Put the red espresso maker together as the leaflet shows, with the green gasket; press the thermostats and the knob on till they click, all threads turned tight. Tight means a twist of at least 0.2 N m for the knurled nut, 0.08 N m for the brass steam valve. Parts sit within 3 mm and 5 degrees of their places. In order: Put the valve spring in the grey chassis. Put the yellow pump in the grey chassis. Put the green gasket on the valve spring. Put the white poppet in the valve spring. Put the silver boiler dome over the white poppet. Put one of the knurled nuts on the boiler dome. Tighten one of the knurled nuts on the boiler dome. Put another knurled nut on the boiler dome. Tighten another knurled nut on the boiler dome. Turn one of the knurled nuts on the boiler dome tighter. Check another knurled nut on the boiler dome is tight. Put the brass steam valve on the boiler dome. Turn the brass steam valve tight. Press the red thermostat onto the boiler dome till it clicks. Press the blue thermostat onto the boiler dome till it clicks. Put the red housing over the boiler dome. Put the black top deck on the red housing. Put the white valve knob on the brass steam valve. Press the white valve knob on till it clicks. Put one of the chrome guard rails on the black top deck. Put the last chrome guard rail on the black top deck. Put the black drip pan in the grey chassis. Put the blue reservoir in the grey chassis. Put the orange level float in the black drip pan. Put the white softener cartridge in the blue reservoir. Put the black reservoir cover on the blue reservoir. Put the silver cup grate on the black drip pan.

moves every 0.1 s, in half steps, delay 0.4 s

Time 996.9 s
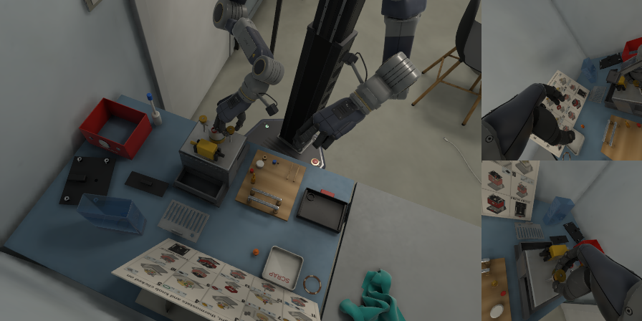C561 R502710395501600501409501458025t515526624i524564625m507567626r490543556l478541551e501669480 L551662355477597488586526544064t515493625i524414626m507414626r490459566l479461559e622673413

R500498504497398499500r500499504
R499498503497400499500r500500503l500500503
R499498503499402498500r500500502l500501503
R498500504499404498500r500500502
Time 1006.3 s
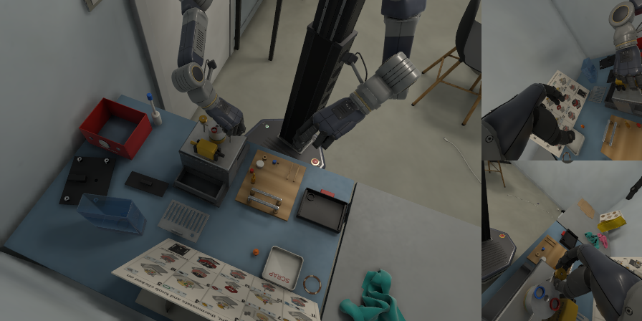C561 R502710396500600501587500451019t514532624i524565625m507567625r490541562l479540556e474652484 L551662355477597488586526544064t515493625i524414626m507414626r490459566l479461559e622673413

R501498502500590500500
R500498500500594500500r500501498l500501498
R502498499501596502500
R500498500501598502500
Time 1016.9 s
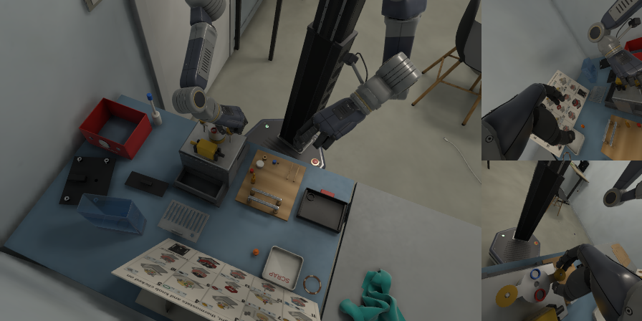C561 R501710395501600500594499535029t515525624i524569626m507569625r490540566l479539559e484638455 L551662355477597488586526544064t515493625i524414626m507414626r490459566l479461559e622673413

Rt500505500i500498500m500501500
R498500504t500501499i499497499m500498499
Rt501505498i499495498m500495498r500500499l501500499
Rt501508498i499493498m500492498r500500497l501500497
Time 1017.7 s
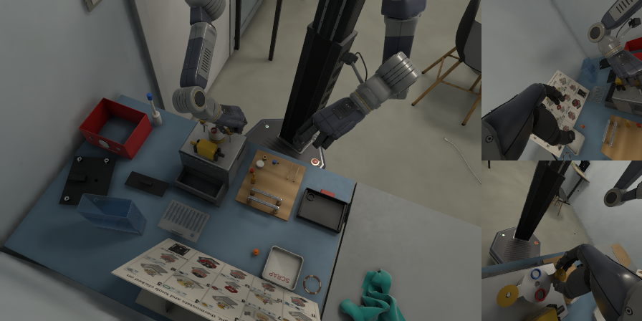C561 R501710395501600500594499535019t515530624i524563625m506566625r490540565l479539559e484638455 L551662355477597488586526544064t515493625i524414626m507414626r490459566l479461559e622673413

R499498503500510500500r500500497l500500498e491496505
R499500503500528500500m499493497r500500497l500500498e475506525
R500500504500562500500
R500500504500590500500r500501498l500501498
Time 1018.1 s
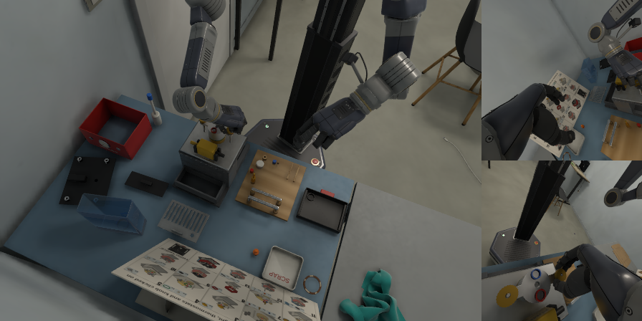C561 R501710395501600500594499534018t515531624i524563625m506566626r490540561l479539555e483638455 L551662355477597488586526544064t515493625i524414626m507414626r490459566l479461559e622673413

R500500504500600500500e460544608
R499500503500600500500
R499500503500598500500t500509498r499501499l500501499
R499500503499596503500e493530580
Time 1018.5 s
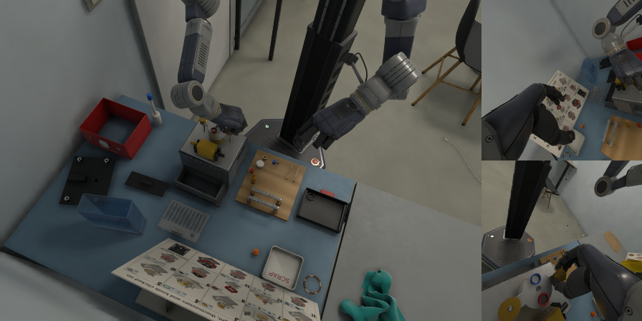C561 R502710396500600501600500501018t515531624i524563625m506565625r490539559l479539553e475643468 L551662355477596488586526544064t515493625i524414626m507414626r490459566l479461559e622673413

R499500503499592503500
R498500501500586500500r500501499l500501499
R498500501499584498500
R498500501498584501500
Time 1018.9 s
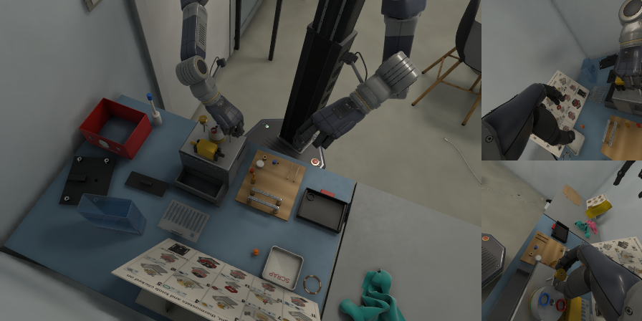C561 R502710396500600501574501433018t515531624i524563625m506566625r490541557l479541552e471651488 L551662355477596488586526544064t515493625i524414626m507414626r490459566l479461559e622673413

R498500501499588503500t500509497r500502499
R498500501501594502500
R497498499501598502500
R497498499499600503500e551518448
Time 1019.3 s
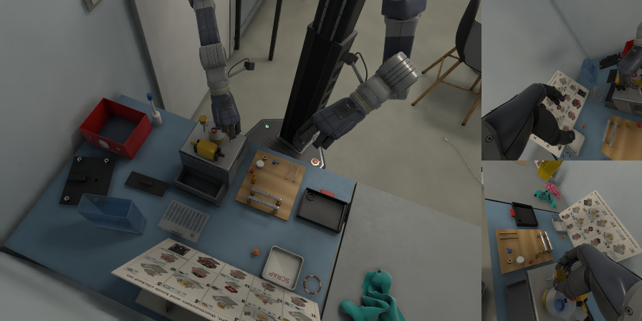C561 R503710395501600501509501400018t515531624i524563625m506565625r490542556l478542551e478660496 L551662355477597488586526544064t515493625i524414626m507414626r490459566l479461559e622673413

R496500500499600503500
R497498502499600503500
R499498503499582503500t500511497m500496499
R499498503500540500500e508486461
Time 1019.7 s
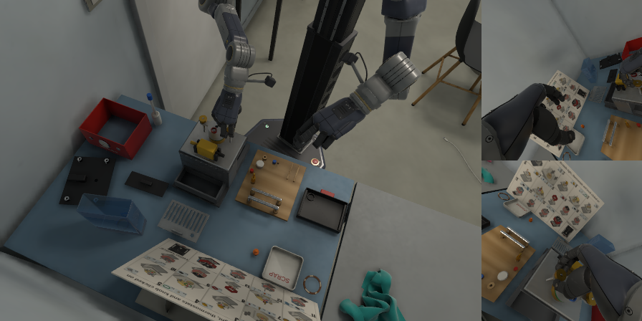C561 R503710395501600501448502415018t515530624i524562625m506565625r490543556l478542551e492668490 L552662355477597488586526544064t515493625i524414626m507414626r490459566l479461559e622673413

R498498504500510500500
hold
hold
Rt500506498i499498499m500497499
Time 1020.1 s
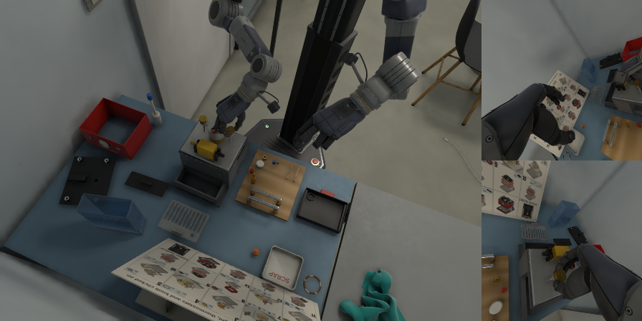C561 R503710394500600500407500464018t515530624i524561625m506565625r490543556l478542551e498666477 L551663355477597488586526544064t515493625i524414626m507414626r490459566l479461559e622673413

Rt500501500i500499500m500499500
Rt500499500i500501500m500501500
Rt500498500i500503500m500503500
Rt500497500i500504500m500505500
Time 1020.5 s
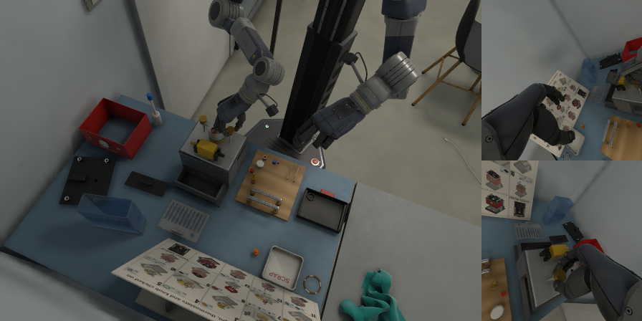C561 R502710394500600500406500465019t514529624i524562625m506565625r490543556l478542551e498666477 L551662355477597488586526544064t515493625i524414626m507414626r490459566l479461559e622673413

Rm500503500
Ri500502500
Ri500503500r500499502l500499501
Rr500496504l501497503
Rr500499505l500499504
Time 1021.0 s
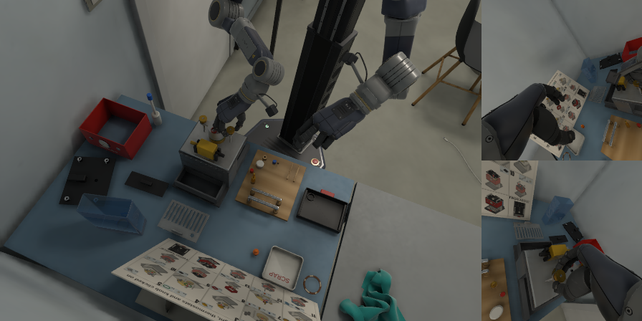C561 R502710395500600500406500465026t515526624i524565625m506568625r490543556l478542551e498666477 L551662355477597488586526544064t515493625i524414626m507414626r490459566l479461559e622673413

R502500503500496500500i500501500r500499503l500499503
R500500504500490500500r500501505l500499506
R499498503499468498500
R499498503499434498500
R499500507500410500500r500500502e471510574
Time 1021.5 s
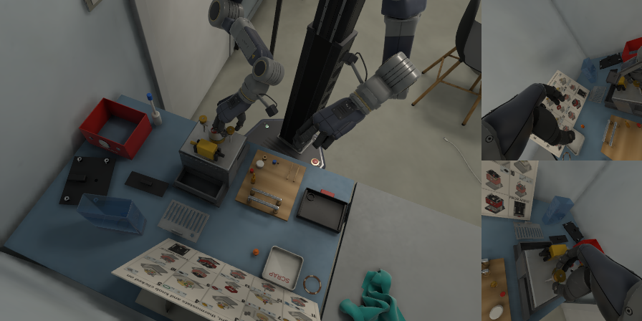C561 R502710395500600500406500465029t514525624i524568625m506569625r490541560l478540554e498666477 L551662355477597488586526544064t515493625i524414626m507414626r490459566l479461559e622673413

R499500507500402500500
R500498504499400498500r500499501e454486556
R500498504497400499500r500499501
R498498504497404499500
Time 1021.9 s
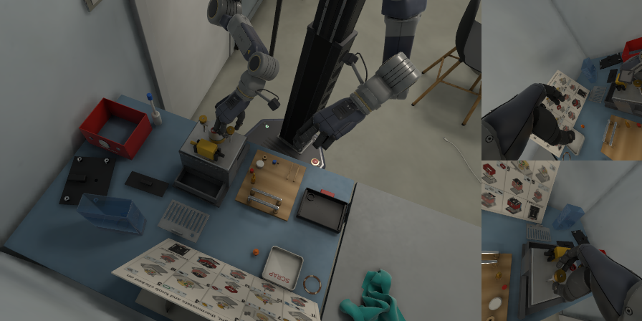C561 R502710395501600501425501434029t514525624i524568625m506569625r490541564l478539559e494668488 L551663355477596488586526544064t515493625i524414626m507414626r490459566l479461559e622673413

R499498503499410498500
R498498504501414497500
R498498504501416497500
R498498501499418498500
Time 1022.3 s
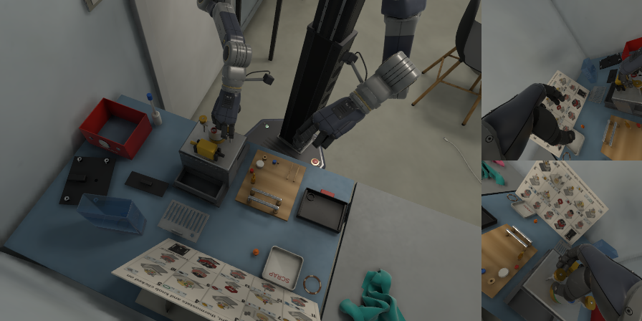C561 R503710396500600501492501400029t514525624i524568625m506569625r490540566l478539559e482663497 L551662355477596488586526544064t515493625i524414626m507414626r490459566l479461559e622673413

R498498501499414498500
R496496500500406500500
R495496498499400498500m501500500
R500498500501398497500t498498500e526456391
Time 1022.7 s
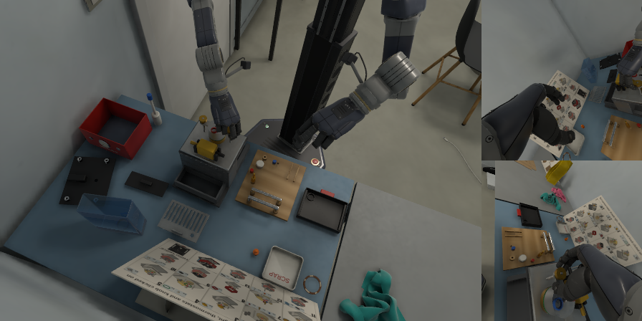C561 R502711396500600501555501416029t516525624i524569625m506569625r490540566l478539559e471651490 L551662355477597488586526544064t515493625i524414626m507414626r490459566l479461559e622673413

R501498502499400498500
R500498500499400498500
R503496501499426498500
R504496502500468500500
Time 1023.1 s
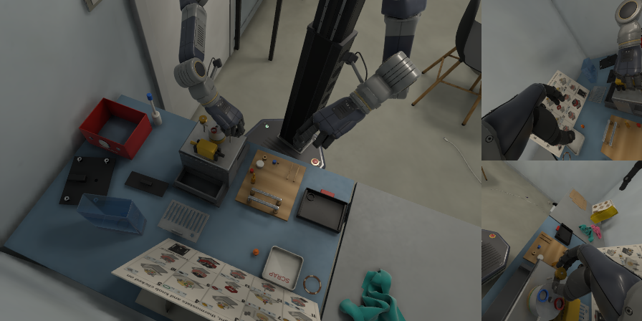C561 R501710396500600501596500474029t515526624i524569625m506569625r490540566l478539559e474643471 L551662355477597488586526544064t515493625i524414626m507414626r490459566l479461559e622673413

R500498504t501500500
hold
hold
hold
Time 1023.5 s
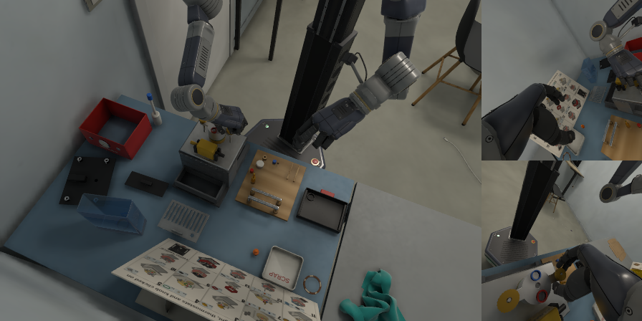C561 R502710395501600500594499535030t514525624i524569625m507569625r490540566l478539559e483637454 L552663355477596488586526544064t515493625i524414626m507414626r490459566l479461559e622673413

hold
hold
hold
hold
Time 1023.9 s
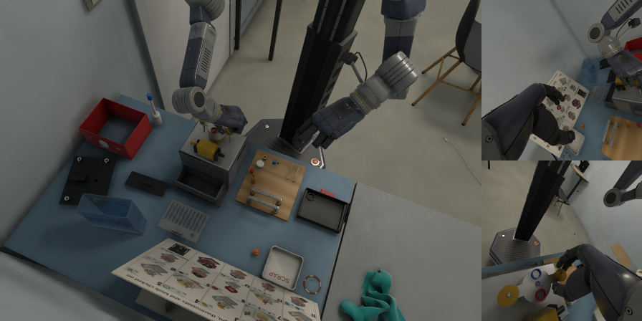C561 R501710396501600501594499535030t515525624i524569625m507569625r490540566l478539559e484637454 L551662355477597488586526544064t515493625i524414626m507414626r490459566l479461559e622673413

Rm500499500
Rt500504500i500495500m500495500
hold
Rt500504500i500495500m500498500
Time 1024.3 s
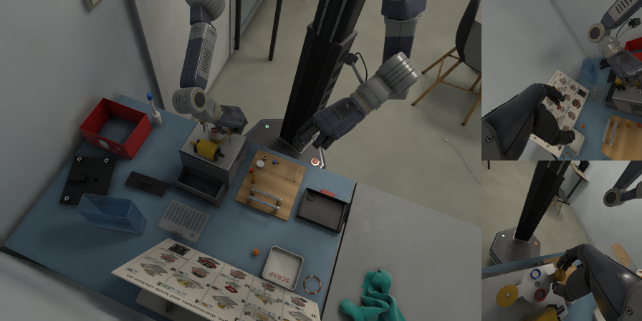C561 R501710395501600501594499535029t515525624i524568625m507569625r490540566l478539559e484637454 L551662355477597488586526544064t515493625i524414626m507414626r490459566l479461559e622673413

R501498502498502501500t500504500m499500499
R499498503498508501500i499500500
R500500504500520500500t500499500i499499500m500499500
R500500504500552500500t500502499i499496499m500496499e461518552
R500500504500584500500t500507498i499494498m500494498r500500497l501501498
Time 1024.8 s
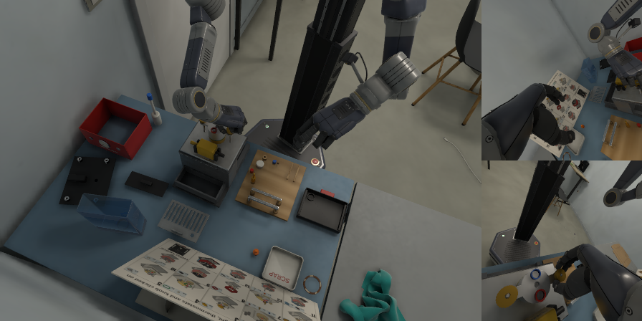C561 R502710395500600500594499534022t515529624i524564626m507567626r490540566l478539559e483637454 L551662355477596488586526544064t515493625i524414626m507414626r490459566l479461559e622673413

R499500507500598500500t501509497i499494498e452540606
R500498504500600500500t501510498i499494499m500495499r500500497l501501497
R499498503500596500500t502509498r500500497
R499498503498592501500m500494498r500500497l500500498e488528580
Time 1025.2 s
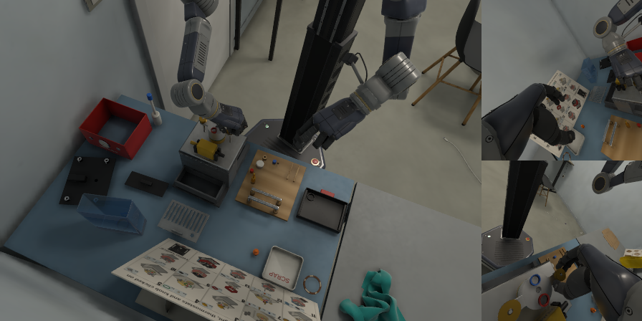C561 R502710395500600501600500497020t515530624i524564625m506566625r490540565l478539559e475642466 L551662355477597488586526544064t515493625i524414626m507414626r490459566l479461559e622673413

R501500502498588501500t502508498i499494498r500500497l500500498
R501500502500584500500r500500497l500500498
R501500502500582500500
R501500502500582500500r500501497l500501498
